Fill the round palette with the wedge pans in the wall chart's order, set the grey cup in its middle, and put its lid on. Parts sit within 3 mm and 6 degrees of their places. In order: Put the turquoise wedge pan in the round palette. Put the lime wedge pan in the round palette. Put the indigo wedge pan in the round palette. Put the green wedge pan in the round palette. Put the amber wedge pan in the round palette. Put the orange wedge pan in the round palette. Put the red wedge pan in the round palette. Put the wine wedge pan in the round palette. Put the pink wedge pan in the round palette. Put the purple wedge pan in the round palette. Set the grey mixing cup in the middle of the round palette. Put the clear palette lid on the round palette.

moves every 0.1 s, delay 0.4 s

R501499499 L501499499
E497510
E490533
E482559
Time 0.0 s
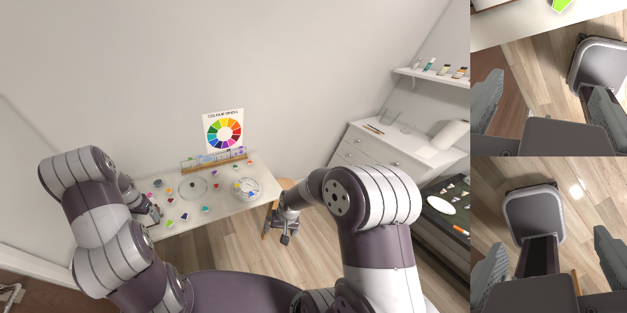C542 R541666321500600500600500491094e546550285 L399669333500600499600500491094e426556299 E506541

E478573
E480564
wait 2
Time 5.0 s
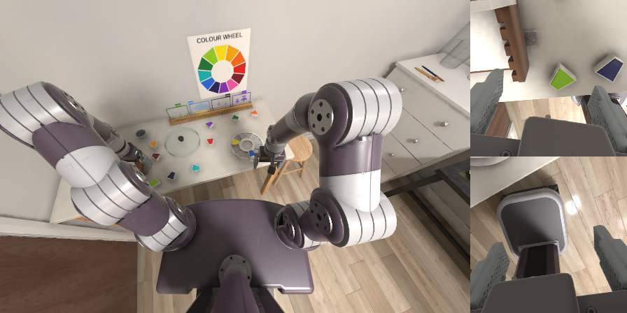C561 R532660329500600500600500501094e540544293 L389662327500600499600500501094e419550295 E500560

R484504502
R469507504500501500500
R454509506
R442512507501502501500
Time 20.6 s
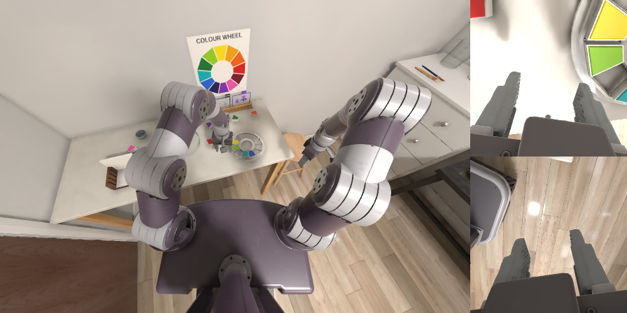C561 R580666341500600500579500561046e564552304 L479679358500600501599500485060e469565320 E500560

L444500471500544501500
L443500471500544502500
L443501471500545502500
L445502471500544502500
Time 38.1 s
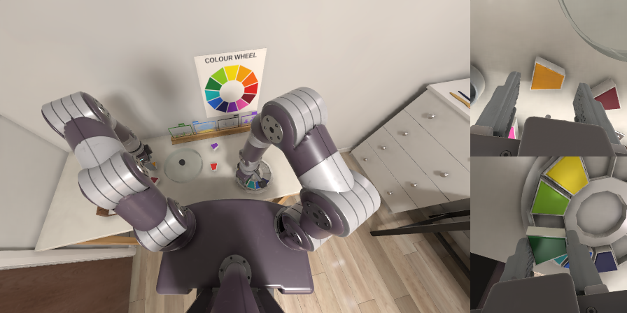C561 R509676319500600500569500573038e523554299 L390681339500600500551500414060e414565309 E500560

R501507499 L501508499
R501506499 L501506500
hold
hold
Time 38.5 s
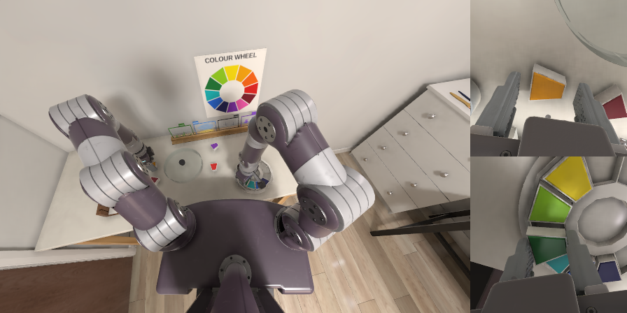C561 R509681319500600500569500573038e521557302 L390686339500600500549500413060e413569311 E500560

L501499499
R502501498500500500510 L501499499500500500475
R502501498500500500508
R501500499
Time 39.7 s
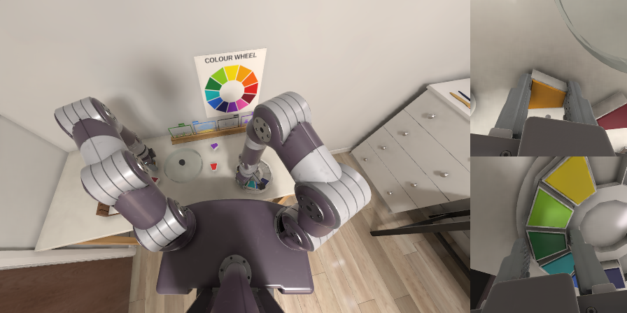C561 R509683319500600500569500573046e520559304 L390689340500600500549500413038e412571312 E500560

R506486513500504500514 L514465508500499500500
R512490527500508500500 L527468517500497500500
R517495539500511500500 L541474524500497500500
R521499549500514500500 L552485528500496499500
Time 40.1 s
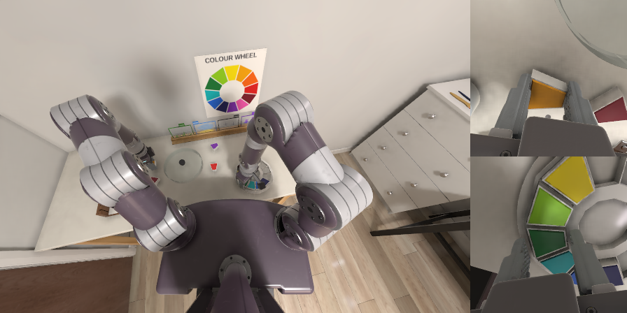C561 R510682319500600500569500573046e521558302 L391685340500600500549500413038e414568310 E500560

R523500555500515500500 L560494528500496499500
R524500557500516499500 L564499524500495499500
R525500557501516499500 L566499520501495499500
R525500556501516499500 L567499514501495499500
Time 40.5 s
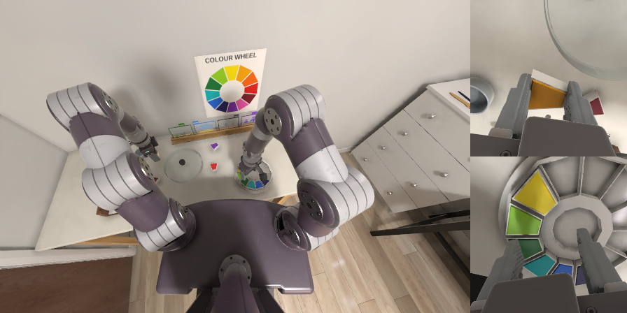C561 R514677330500600500576500565060e526556306 L401672347499600500551501414038e423559310 E500560

R525500556501517499500 L568500509500496499500
R524501557501517499500 L569500505500496498500
R523502556502516500500 L569500501500495498500
R521503549502514500500 L569500495500495499500
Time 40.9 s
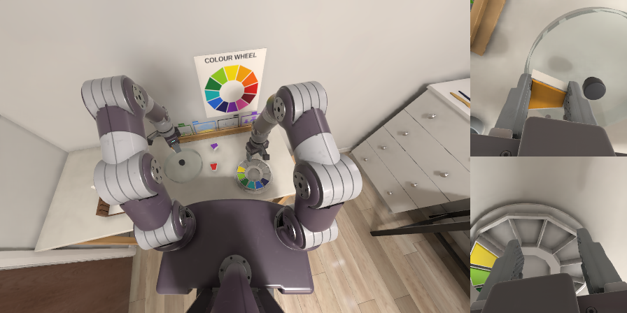C561 R522677354500600499589501546060e532562317 L426671357499600500557501418038e438558315 E500560

R517504539501511499500 L569500490500495499500
R512504527501508499500 L568500485500496498500
R506503516501505500500 L566502481500496498500
R503501507 L564507476500495499500
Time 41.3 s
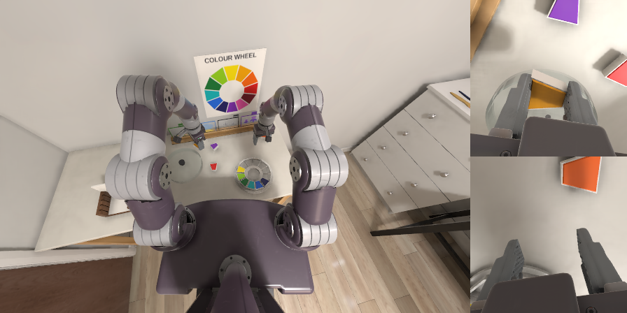C561 R532678378500600499597501524060e538572328 L454671361499600500563501422038e453558316 E500560

L561512472500495499500
L553515472499496499500
L542516475499497498500
L528514482500498498500
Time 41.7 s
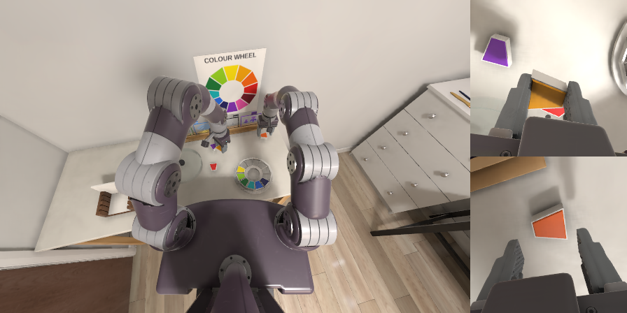C561 R537679390500600499599500511060e541582335 L482671356499600500567501426038e468559314 E500560

L516511488500499499500
L508506494
hold
hold
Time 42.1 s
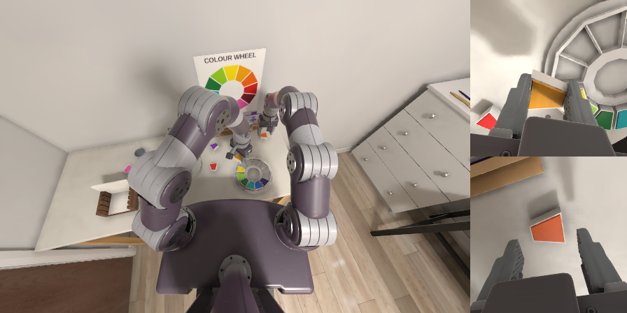C561 R537679391500600499599500511060e541582335 L504677346499600500572501430038e482563311 E500560

hold
hold
L499499498
R498498500 L498499498
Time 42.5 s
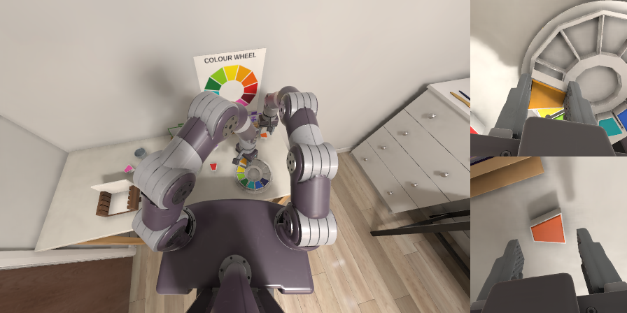C561 R537679391500600500599500511060e541582335 L509680343500600500572500431038e486565310 E500560

L498500499
L498500499
R499499499
hold
hold
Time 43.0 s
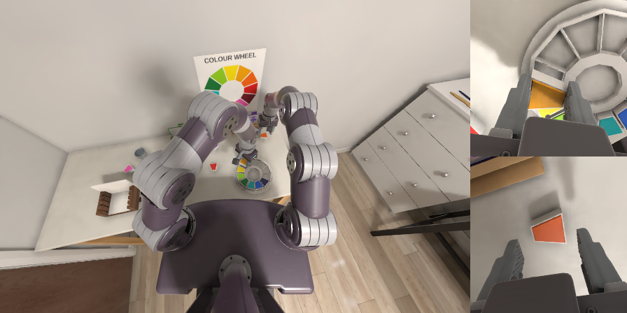C561 R537679391500600500599500511060e541582335 L509680343500600500572500431038e485565310 E500560

R500502500 L500502499
R500505500 L500505498
R500509500 L500508498
R500511500 L500509499
R500511499 L499509500
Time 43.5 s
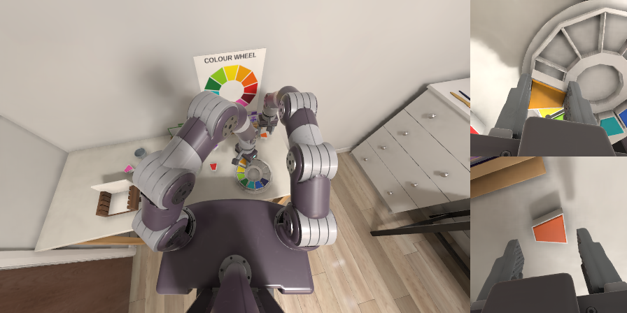C561 R537679391500600500599500511060e541582335 L509680343500600500572500431038e485565310 E500560

R500509499 L499509500
R499507499 L500508499
R499505499 L500505499
R499503499 L499502499
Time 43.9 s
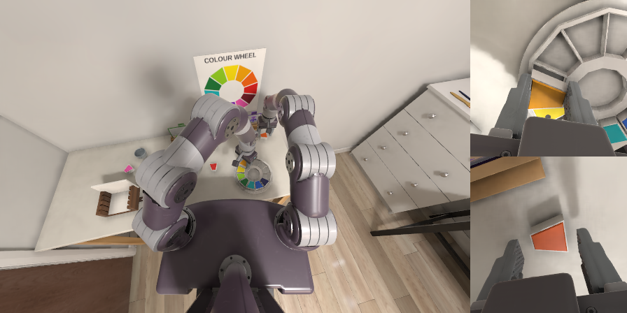C561 R537683392500600499599500511060e541585336 L509684342500600500572500431038e486567311 E500560

hold
L499500499500499500500
R500499499501500500475 L500500499500499500510
L500499499500500500508
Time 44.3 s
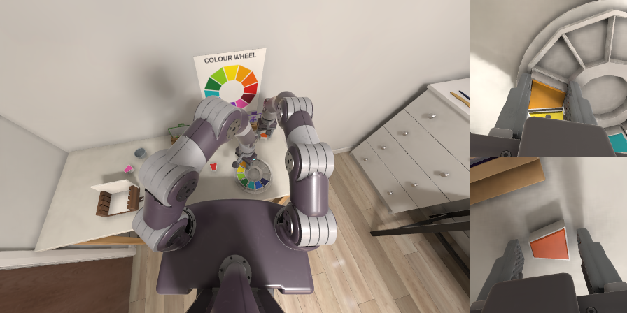C561 R537687392500600499599500511060e541588337 L509687342500600500572500431038e487570312 E500560

hold
R499498499500500499494 L499499499
hold
R499499499500500500500
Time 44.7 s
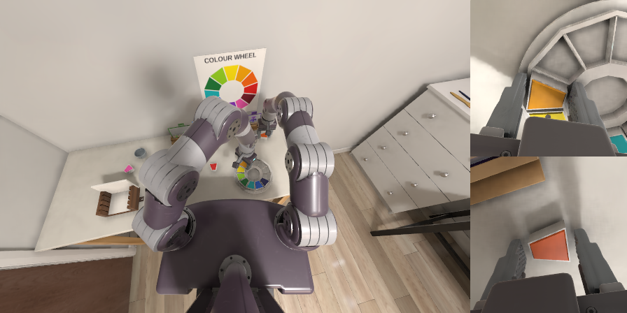C561 R537687392500600500599500511040e541588337 L509688342500600500573500432048e487570313 E500560

R500499499
hold
hold
hold
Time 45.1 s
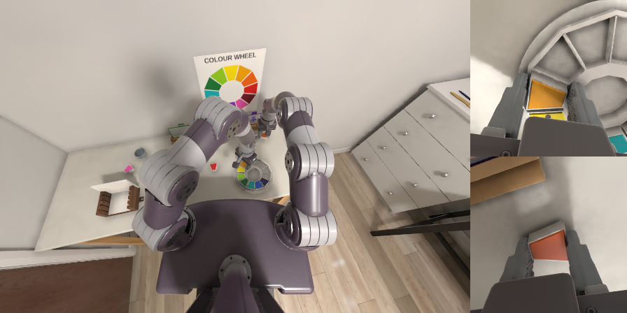C561 R537687392500600500599500511038e540588337 L509687342500600500573500431046e487570312 E500560

R499490499 L499490499
R499481498 L498481499
R497474495500496500500 L492475498500498499500
R495473491500490500500 L484473498500495499500
R491477483500481500500 L468478498500489500500
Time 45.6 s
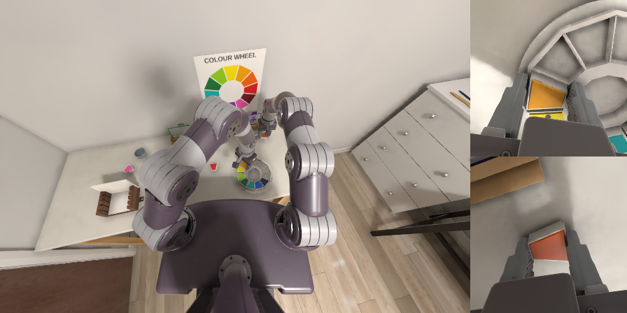C561 R537687392500600500599500511038e541588337 L509687342500600500573500431046e487570312 E500560

R487484475499472500500 L453485498500485501500
R484491469499466499500 L442492497500482501500
R482496466500462500500 L436497496500479500500
R482499464500460500500 L433500496500478500500
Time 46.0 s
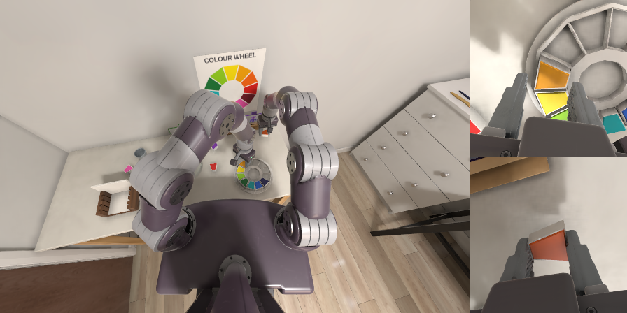C561 R536678390500600501598500518038e540580334 L506678342501600500575499434046e483562309 E500560

R482499464499460500500 L433500496500479501500
R482499464499460500500 L433500497500479501500
R483499464499460500500 L433500496500478501500
R483501464499460500500 L433500496500478502500
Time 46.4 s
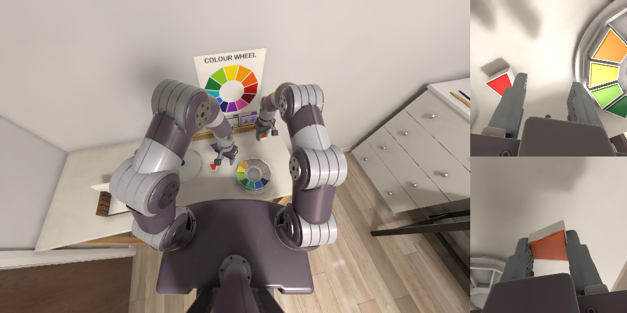C561 R530674378500600501579499561038e537570327 L483674341501600500589499455046e469556308 E500560

R483503465499461500500 L433500497500478502500
R485505469500466500500 L433500497500478501500
R488507475500472500500 L434498496500479501500
R492506483499481500500 L442492496500482502500
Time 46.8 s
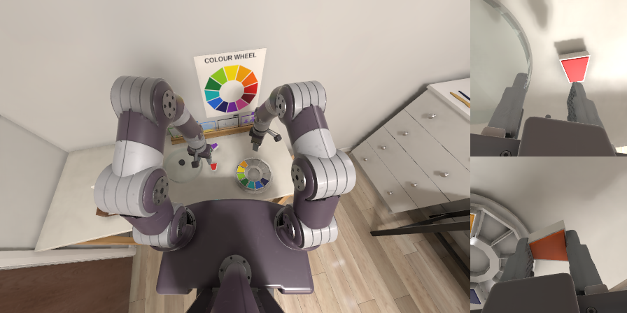C561 R523674363500600501532499595038e533563320 L456674339502600500599498485046e453554308 E500560

R496505489499488500500 L453485497499485502500
R499502494 L468479498499489502500
L481477498500494501500
R501499499 L491484499500497501500
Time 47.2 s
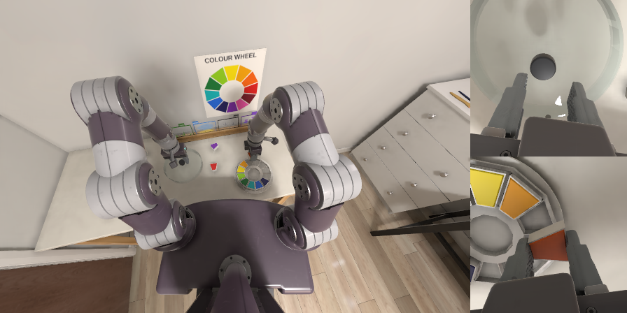C561 R517676350501600501482499598038e529561315 L428674338502600501599498516046e437554307 E500560

L497493500
hold
hold
hold
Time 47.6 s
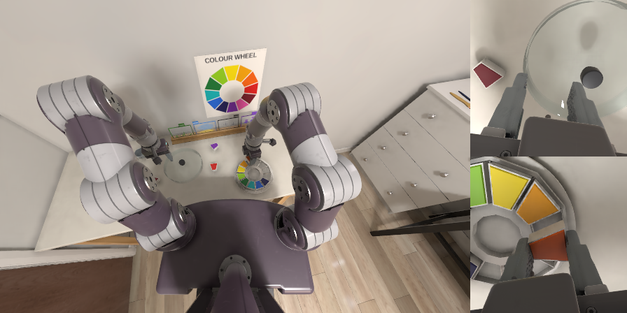C561 R516678348501600500471500596038e528561314 L414667337501600500595499532046e431551301 E500560

hold
hold
R502500499 L502499499
hold
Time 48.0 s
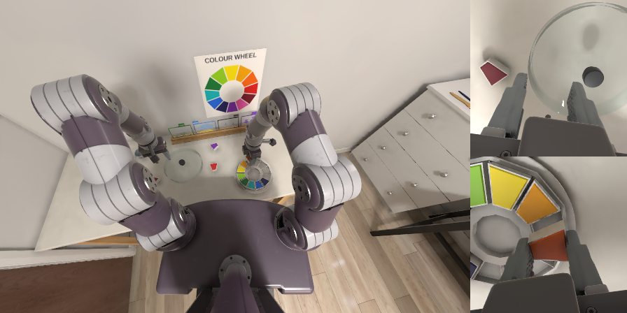C561 R516678348501600500471500596038e528561314 L413665337500600500594500533046e431550301 E500560

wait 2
R500502499
R501505499501499501500
R501508499
R501509499
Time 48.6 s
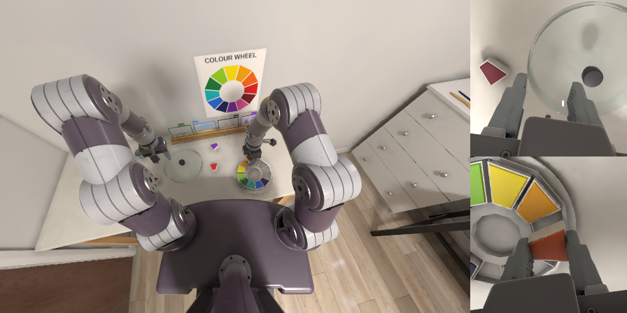C561 R516678348501600500471500596038e528561314 L413665337500600500594500533046e431550301 E500560

R500509499
R500509499
R501508499
R501506499500500500510
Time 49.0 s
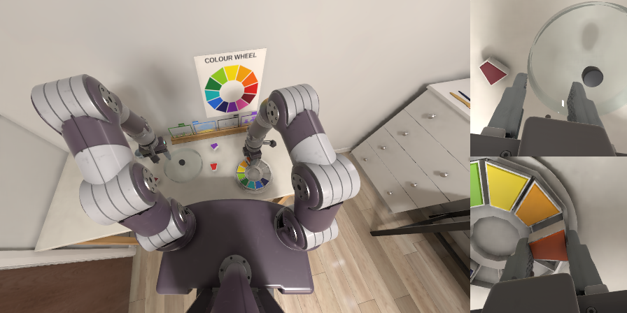C561 R516681348500600500471500596038e528563315 L413665337500600500594500533046e431550301 E500560

R502503499500500499508
hold
R501499499500500500500
hold
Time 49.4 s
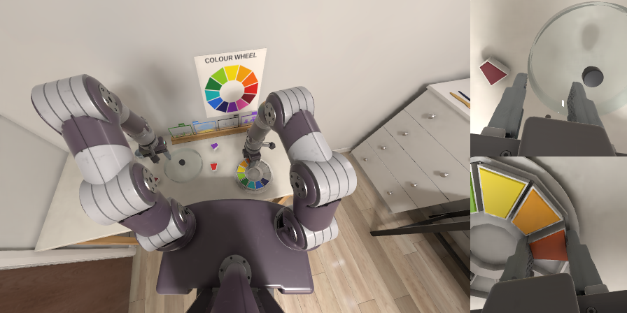C561 R516685348499600500471500596038e528566317 L413665337500600500594500533046e431550301 E500560

hold
R500493499
R499487499
R495483499
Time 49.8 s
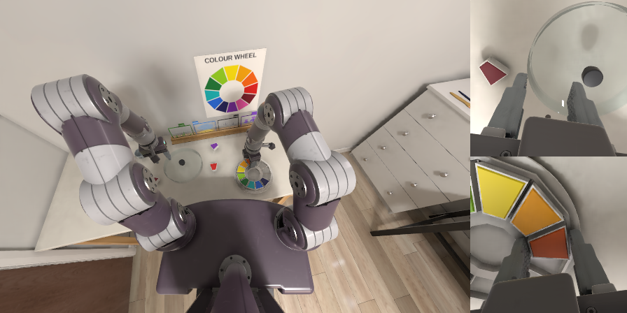C561 R516685348500600500471500596046e527566318 L413665337500600500594500533046e431550301 E500560

R487482497500501500514
R474486496500503500500
R461492494500504500500
R452497492500504500500
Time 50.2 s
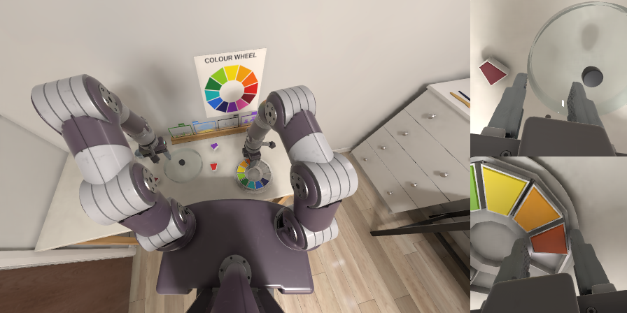C561 R516682347500600500471500596046e527565316 L413665337500600500594500533046e431550301 E500560

R446499491500505501500
R444501491500505501500
R445502491500505501500
R452503492500504501500
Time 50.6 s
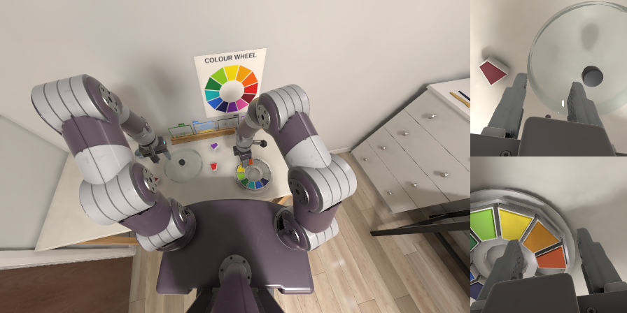C561 R503677345501600500475500597060e522562312 L413665337500600500594500533046e431550301 E500560

R461503494500504501500
R473503495
R484503497
R493502498500501501500
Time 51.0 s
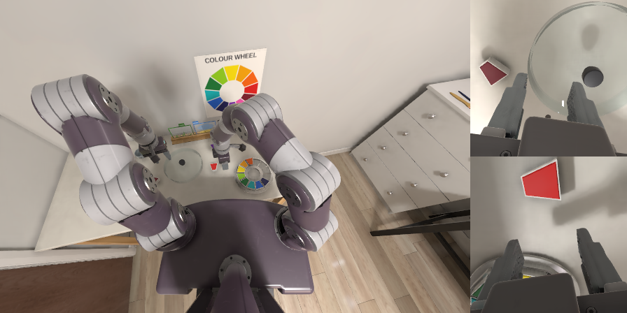C561 R480678341501600501482500598060e509565309 L413665337500600500594500533046e431550301 E500560

R498500499
hold
hold
hold
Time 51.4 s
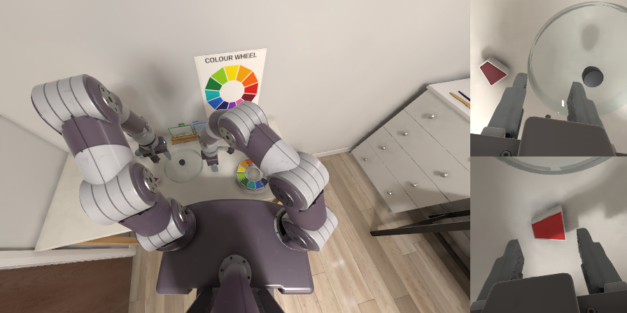C561 R470679340501600500485500599060e502569308 L413665337500600500594500533046e431550301 E500560

hold
R500504499
R500509499
R500514499
R500515500
R500512499
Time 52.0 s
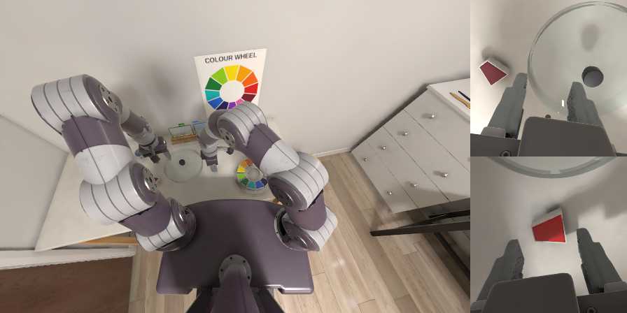C561 R469679340500600500486500599060e502569308 L413665337500600500594500533046e431550301 E500560

R501508499500500501500
R501504499
hold
hold
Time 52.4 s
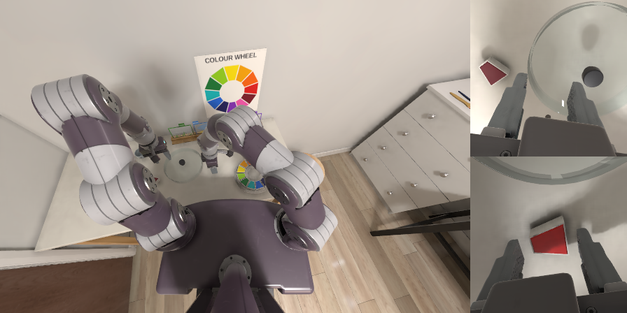C561 R469685340501600500486500599060e500574309 L413665337500600500594500533046e431550301 E500560

R501499499500500500475
hold
hold
R500499500500500500494
hold
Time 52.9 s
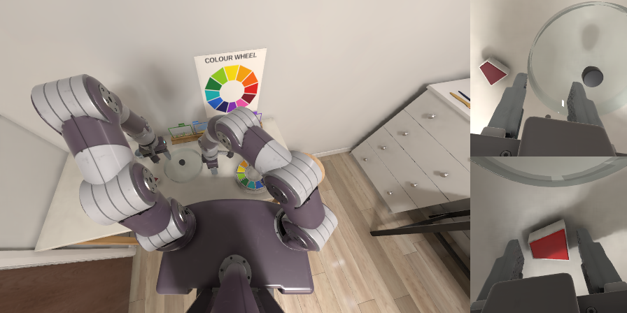C561 R469687340500600500486500599060e499575310 L413665337500600500594500533046e431550301 E500560

R501499499
hold
hold
hold
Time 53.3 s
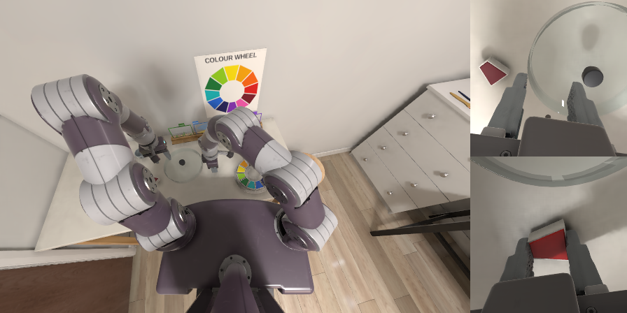C561 R469687340500600500486500599038e499575310 L413665337500600500594500533046e431550301 E500560

R501490500 L496502494500506500514
R501481500 L489507488500514500500
R506474500500501500500 L478516478500526500500
R514473501500502500500 L469524471500536501500
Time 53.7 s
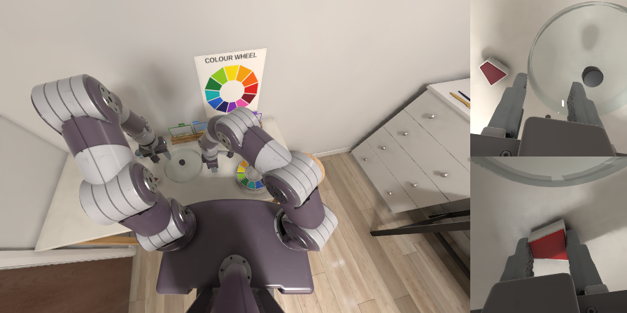C561 R469687340500600500486500599038e499575310 L413665337500600500594500533046e431550301 E500560

R526477504500505500500 L466527469500539501500
R538484506500507500500 L470526471500536501500
R548492508500509499500 L478519478500527501500
R554497507500510499500 L487512487500517502500
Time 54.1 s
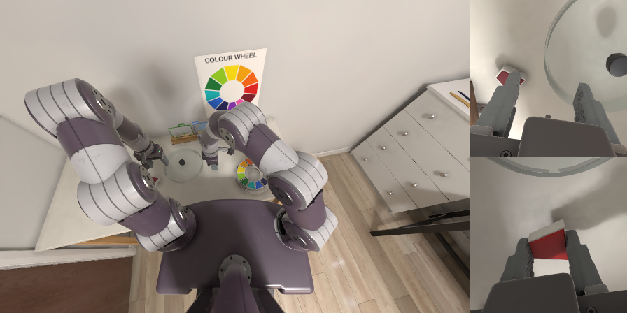C561 R470679340499600500486500599038e502570308 L406670331501600500600499506060e427552300 E500560

R556499506500510499500 L494505493500508502500
R556500505500510499500
R556502504500511499500
R554504503500510499500 L501499500500500500500
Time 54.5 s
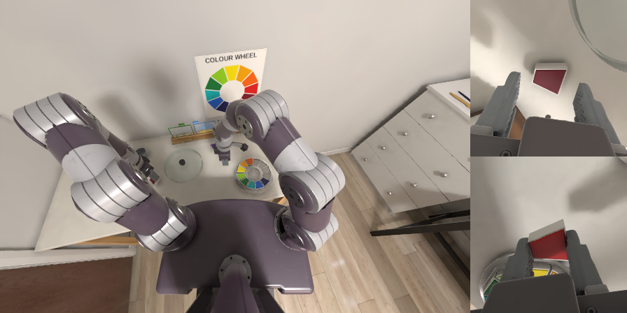C561 R487674344499600500497500600038e512563309 L395680320501600500592499461060e416558299 E500560

R547506502500509499500
R538507501500507499500
R527507500500505499500 L500499499
R517505499500503499500
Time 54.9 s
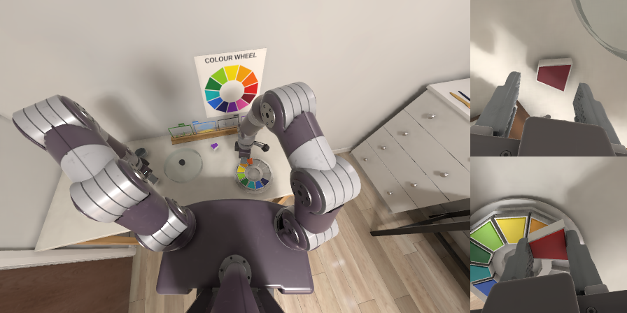C561 R510674346499600500513500599038e524559311 L394681319500600500590500457060e414559299 E500560

R508502499
hold
hold
R501503500 L503502498
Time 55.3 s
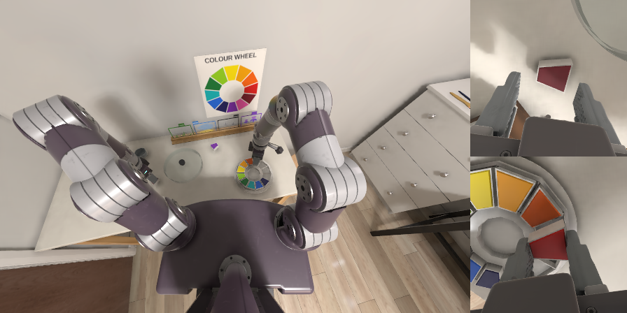C561 R524677347500600500522501598038e532560314 L394681319500600500590500457060e414559299 E500560

R501506500 L505506498
R500509500 L504509499
R500510499 L503511499
R501510499 L502511499
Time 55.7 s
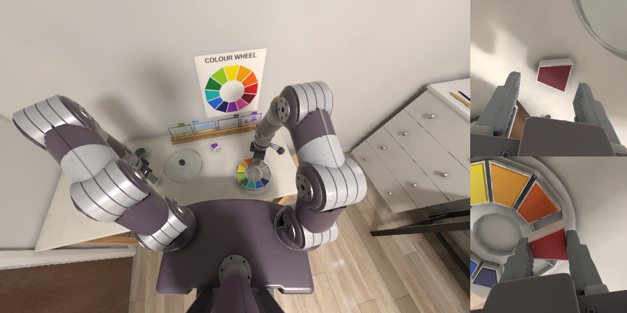C561 R525678348500600500522500598038e533560315 L394681320500600500590500457060e414559299 E500560

R501509499 L501510499
R501508499 L500508499
R501506499 L501506499
R501504499 L501503499
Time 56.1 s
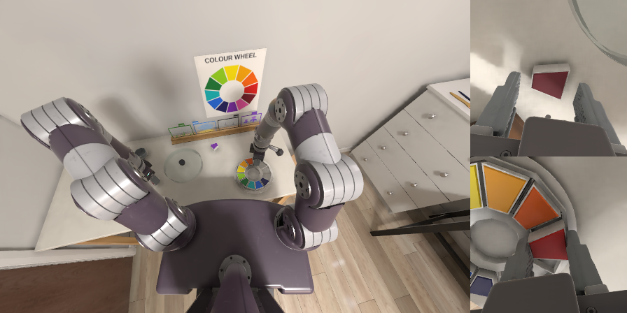C561 R525682348500600500522500598038e533563317 L395686319500600500590500457060e413562301 E500560

hold
hold
R501499499500500500510 L501499499500500500475
R501499499500500500508
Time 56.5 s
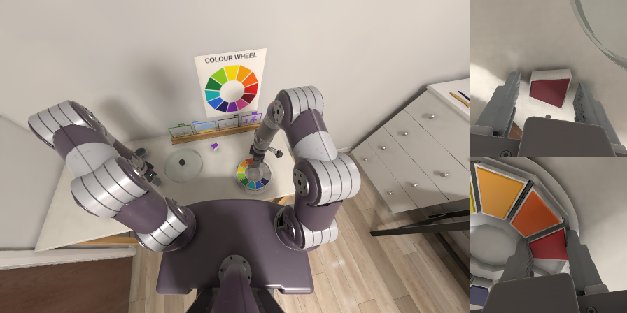C561 R525685348500600500522500597038e533566318 L396689319500600500590500457060e412565302 E500560

hold
L501498500500500500494
hold
hold
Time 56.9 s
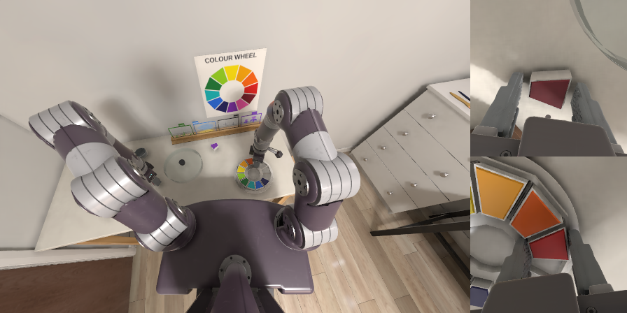C561 R525685348500600500522500597048e532566319 L395690319500600500590500457040e411566302 E500560

L500499499
hold
hold
L501499499
hold
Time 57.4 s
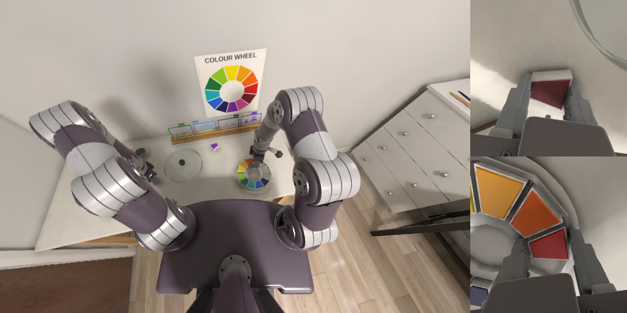C561 R525685348500600500522500597046e532566319 L395689319500600500590499457038e411566302 E500560

R501499499 L501497499
R501493499 L501488499
R502487499501501501500 L502478499501499501500
R508483498501503501500 L508469500500498501500
R517482496500506500500 L518465501500496500500
R533486495500511500500 L533468504500492499500
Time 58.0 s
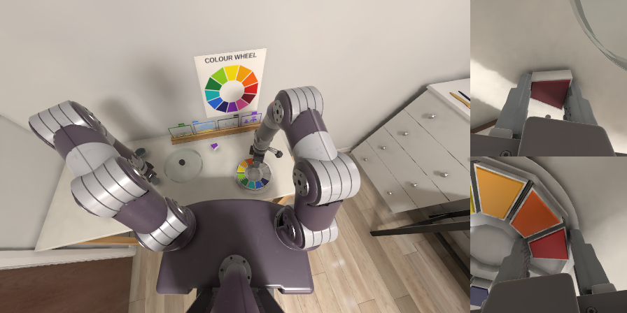C561 R525685348500600500522500597046e532566318 L395689319500600500590499457038e411565302 E500560

R547493492499516500500 L547475506500488499500
R559497490499520500500 L558485508500485499500
R565499489500523500500 L565494509500484499500
R568500488500524499500 L568499509500483498500
